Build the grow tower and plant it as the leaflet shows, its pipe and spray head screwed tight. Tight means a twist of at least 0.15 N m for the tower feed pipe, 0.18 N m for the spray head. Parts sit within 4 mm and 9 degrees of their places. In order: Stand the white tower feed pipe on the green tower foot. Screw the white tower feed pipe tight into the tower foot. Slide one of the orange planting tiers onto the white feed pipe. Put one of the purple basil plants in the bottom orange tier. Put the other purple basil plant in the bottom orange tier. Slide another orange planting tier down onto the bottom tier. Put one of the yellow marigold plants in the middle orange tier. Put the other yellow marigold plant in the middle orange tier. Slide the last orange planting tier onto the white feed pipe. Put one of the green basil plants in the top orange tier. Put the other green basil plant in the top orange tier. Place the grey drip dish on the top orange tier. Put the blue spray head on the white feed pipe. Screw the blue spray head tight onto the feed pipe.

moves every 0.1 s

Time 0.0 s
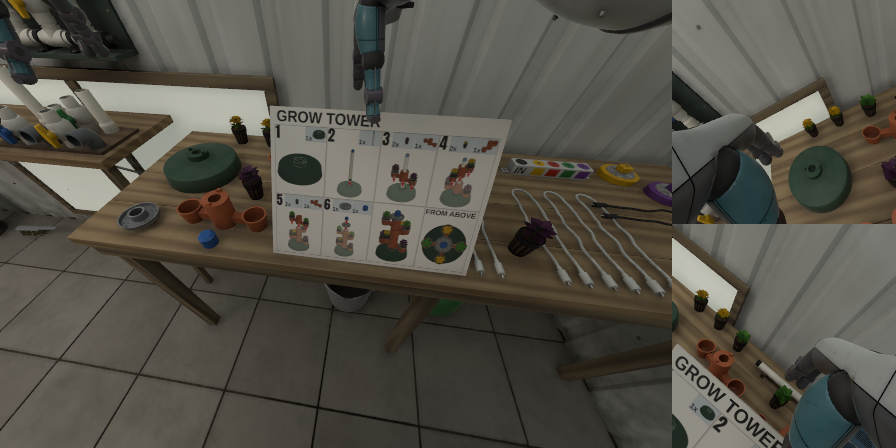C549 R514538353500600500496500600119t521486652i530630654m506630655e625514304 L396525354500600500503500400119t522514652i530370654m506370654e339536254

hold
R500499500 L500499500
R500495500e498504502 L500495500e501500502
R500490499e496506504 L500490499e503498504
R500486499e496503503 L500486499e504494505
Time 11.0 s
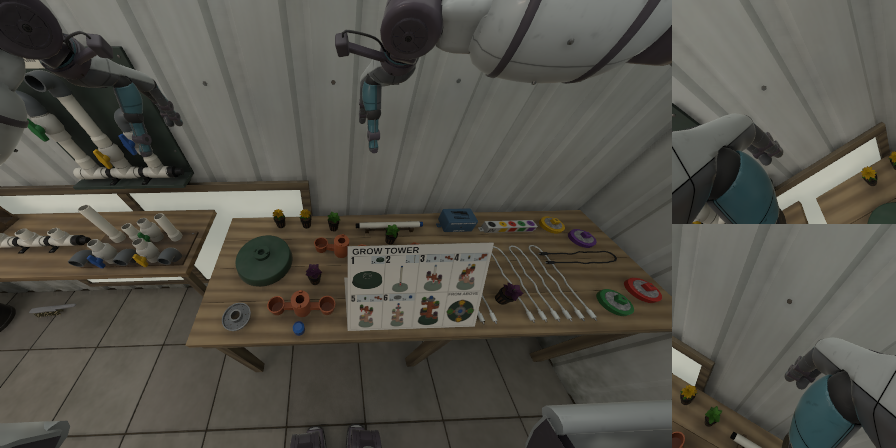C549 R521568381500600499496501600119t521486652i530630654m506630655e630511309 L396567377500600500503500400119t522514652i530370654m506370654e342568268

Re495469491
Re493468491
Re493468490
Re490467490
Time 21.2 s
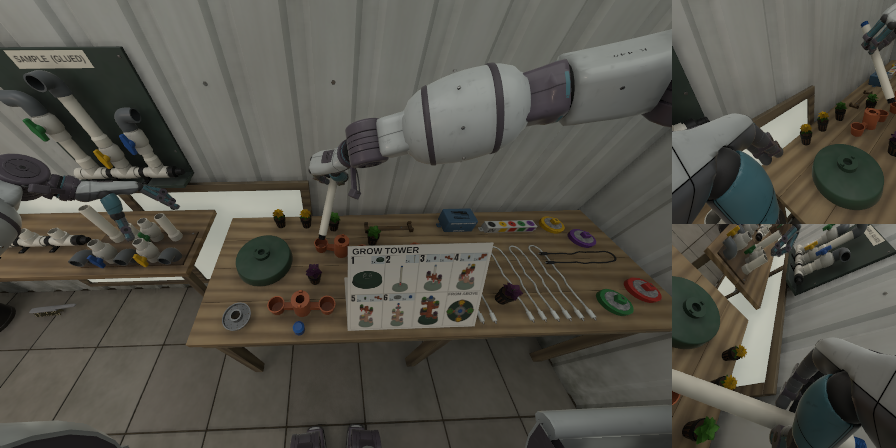C549 R497611389518583553405500533019t522539652i529577654m506579654e613519324 L361628364537591480452500412119t522514652i530370654m506370654e337580242

R461481485511484497500e483493508
R461483485511483498500e484494507
R461485486511483499500e483499508
R462489486511484500500e485504508
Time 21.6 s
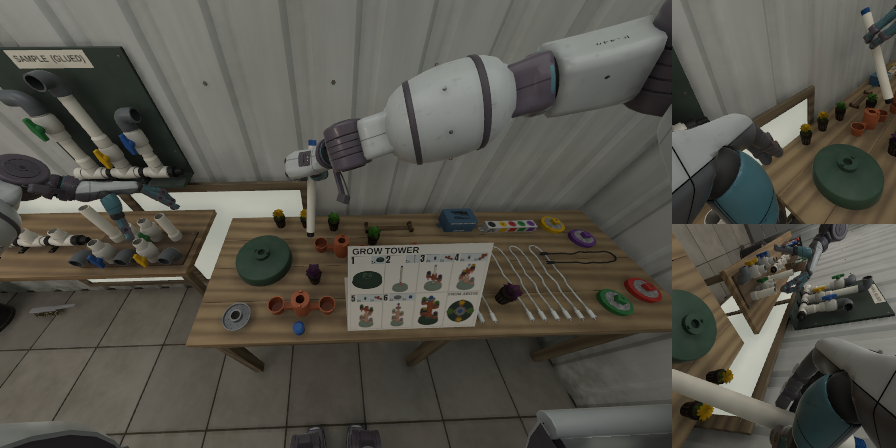C549 R481603384507573568401500510019t522539652i529577654m506579654e606516327 L361628363537591480452500412119t522514652i530370654m506370654e337580242

R463499485511484500500
R463506486511484500500
R464514487511484501500
R464519487511483502500
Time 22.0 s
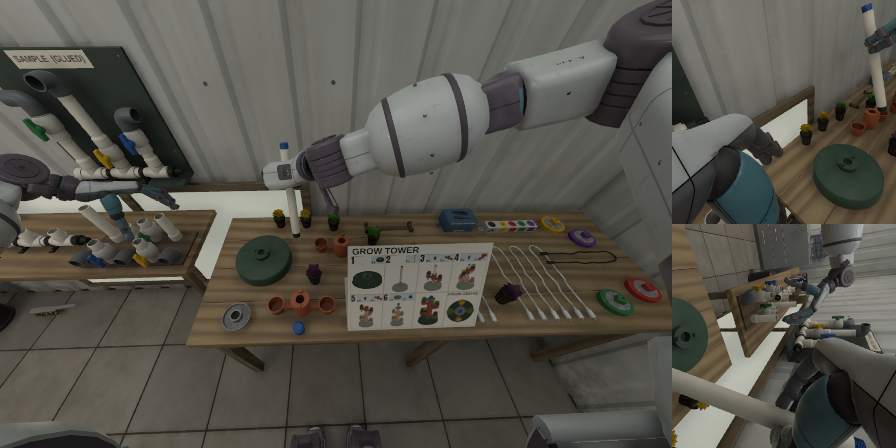C549 R465604378491562578401500488019t522539652i529577654m506579654e600524331 L361628363537591480452500412119t522514652i530370654m506370654e337580242

R465523487511483503500
R464524487511483504500e489547508
R464526488511484504500e488551506
R463526488511484504500e488554504
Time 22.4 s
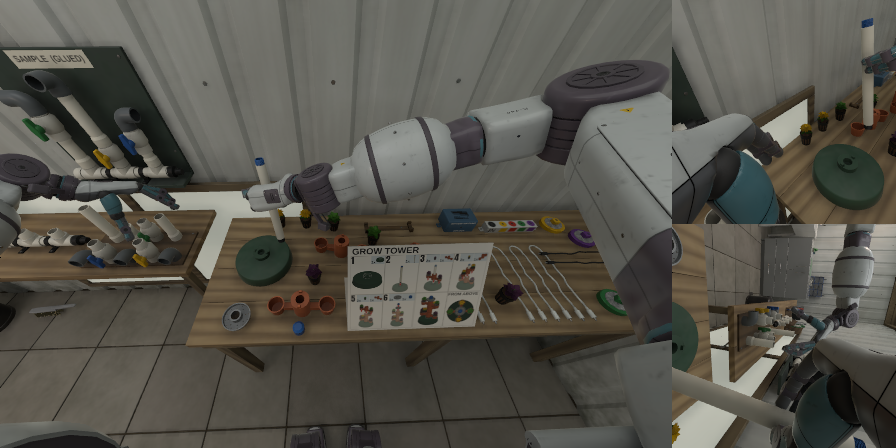C549 R449613373470549582406499466019t522539652i529577654m506579654e595542335 L361628363537591480452500412119t522514652i530370654m506370654e336580242

R463528488510484505500e488558502
R463530488509486505500e485558500
R468526490507490504500e484550498
R477519493504494502500e486535498
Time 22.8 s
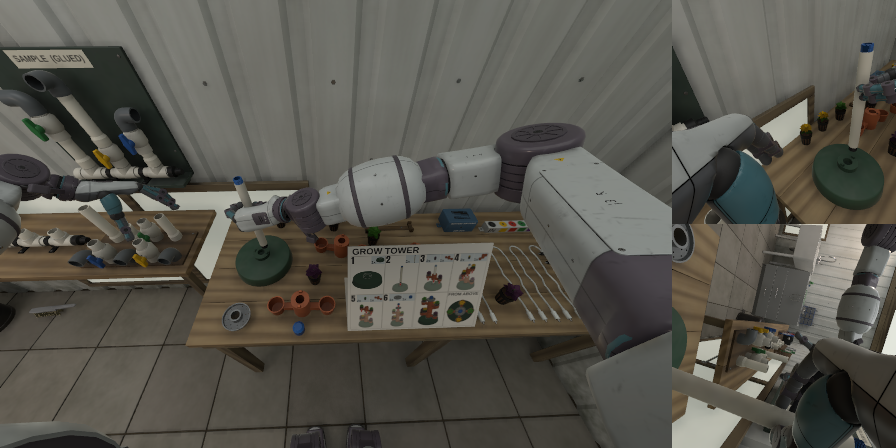C549 R434624369453537580414499449019t522539652i529577654m506579654e589563335 L361628363537591480452500412119t522514652i530370654m506370654e337580242

R487511495e492519499
hold
R499501500
R501500501
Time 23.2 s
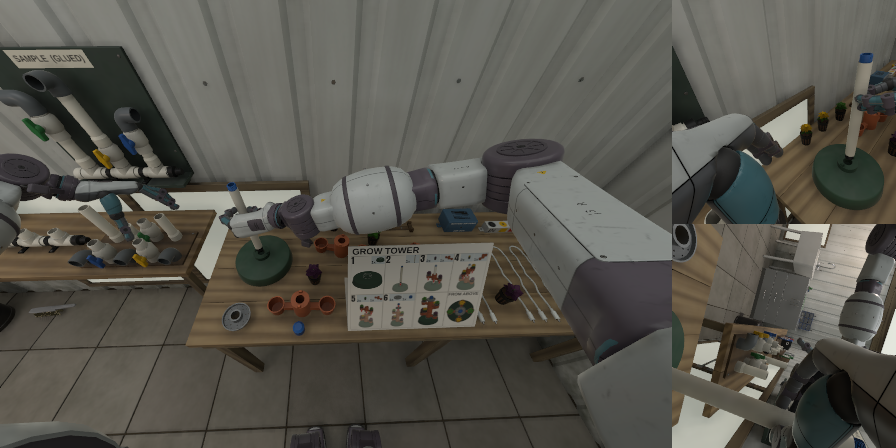C549 R430626367451536579415500447019t522539652i529577654m506579654e587568335 L361628363537591480453500412119t522514652i530370654m506370654e337580242

hold
hold
hold
R500502499501500500500
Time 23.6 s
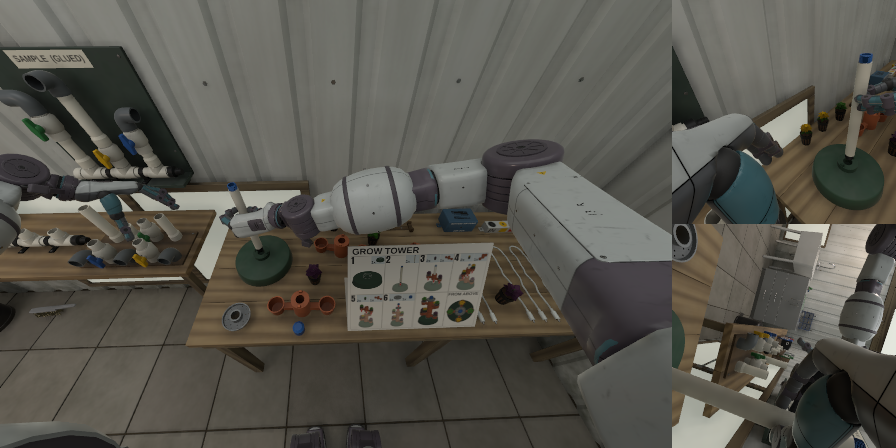C549 R431626367451536579415499447019t522539652i529577654m506579654e587568335 L361628363537591480453500412119t522514652i530370654m506370654e337580242

R500505498
R501509497502500501500
R501511498502500501500
R502513498
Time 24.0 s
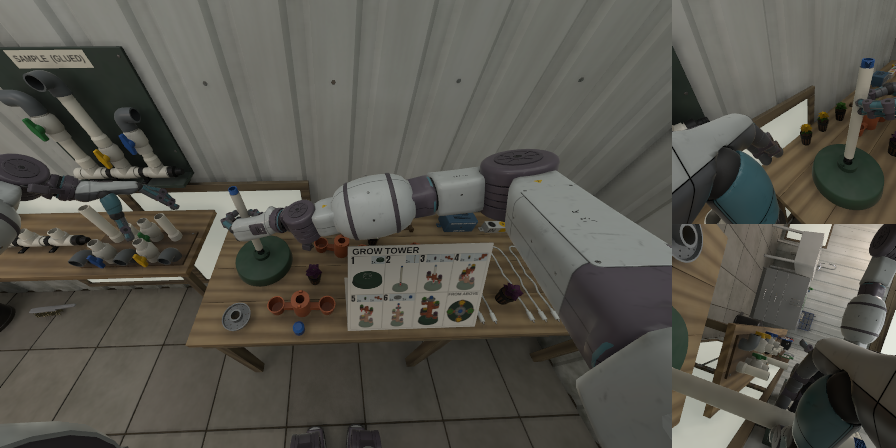C549 R431630367450534580415500447019t522539652i529577654m506579654e588573334 L361628363537591480453500412119t522514652i530370654m506370654e337580242

R501511499
R500510500t501525492
R499510500
R499506499500503500500
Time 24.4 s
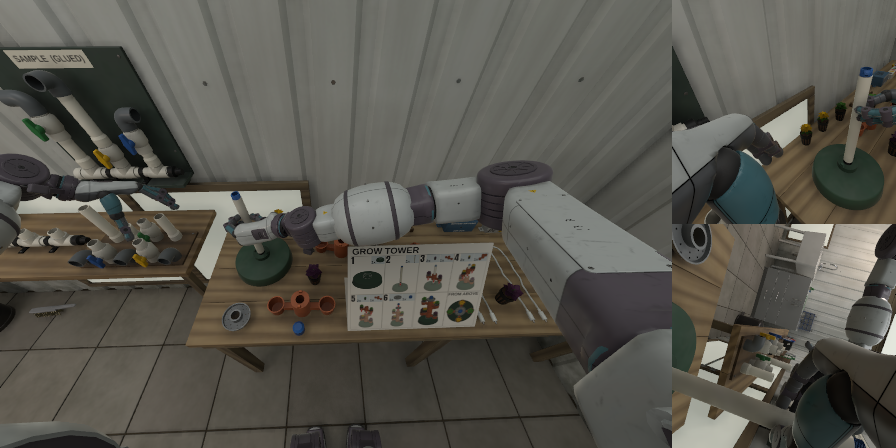C549 R431634367450533580415500447019t521539652i529577654m506579654e588577332 L361628363537591480453500412119t522514652i530370654m506370654e337580242

R499503499501507500500
R496501499500513500500
R495501499500517500500
R495501499500520500500e476512502
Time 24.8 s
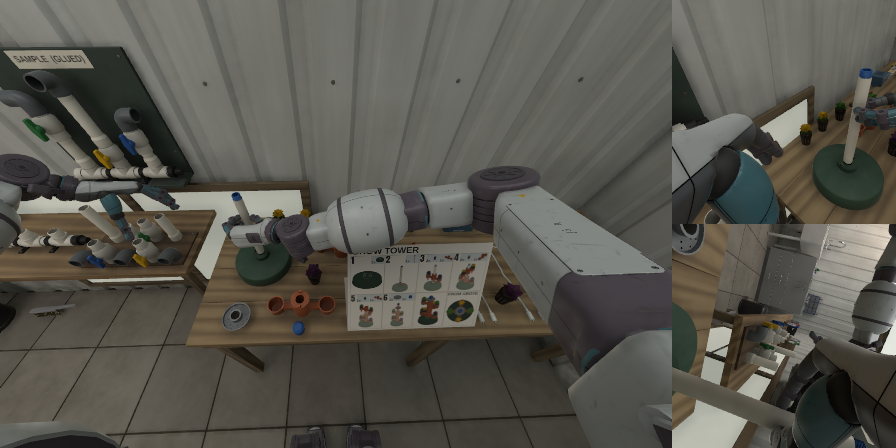C549 R430634367463533587408500461019t521538653i529577653m506578654e583581333 L361628363537591480452500412119t522514652i530370654m506370654e336580242

R495501499500520500500t502526491i501485495e473514501
R495501499500520500500e470516500
R495501500500520500500e468518499
R495501500500521500500e465519498
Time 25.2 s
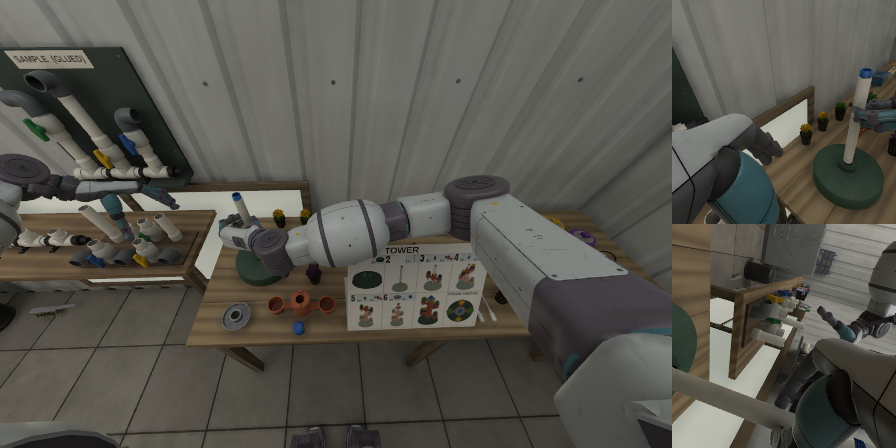C549 R430634367487533593401499487019t521538653i530577654m506578654e573587333 L361628363537591480452500412119t522514652i530370654m506370654e336580242

R495501501500521500500
R494501501500520499500
R495501501500520499500
R495500502500521499500
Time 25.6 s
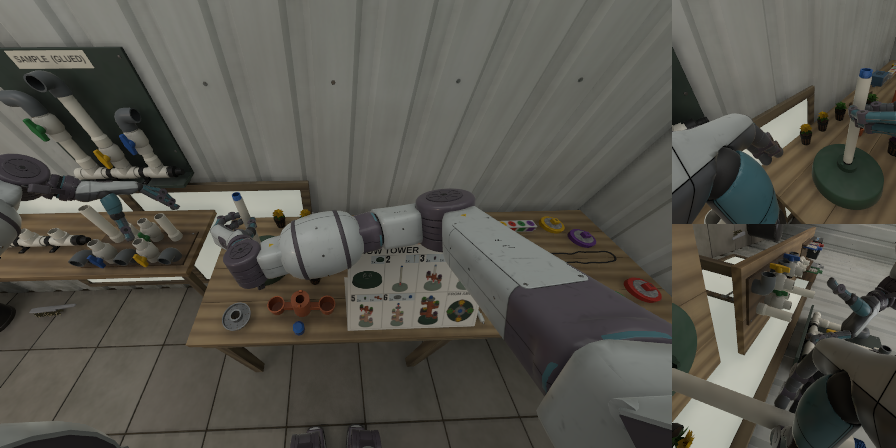C549 R429634367513533593401500514019t521538653i531577654m506578654e559594331 L361628363537591480452500412119t522514652i530370654m506370654e336580242

R495501502501521500500e459515492
R495500502501520500500
R496500502500518500500
R497500502500514499500
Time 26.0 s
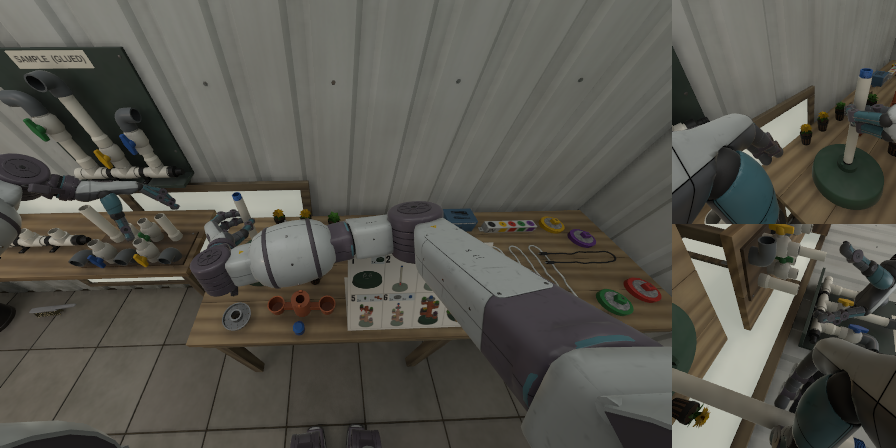C549 R428634367537533587408499540019t521538653i531577654m506578654e544600328 L361629364537591480452500412119t522514652i530370654m506370654e337580242

R498500502500509499500
hold
R500500501500502500500
hold
